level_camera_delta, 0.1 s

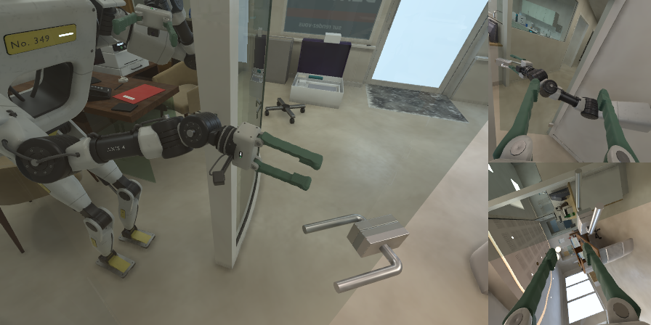R 138 306 351, 91 14 -39, -6 98 20, 56. L -251 125 681, 13 12 -98, -97 -21 -15, 124. Camera 1422, 2 63 78, 100 -3 0

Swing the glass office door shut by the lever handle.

R500518499500500500500 L500499500500500500500
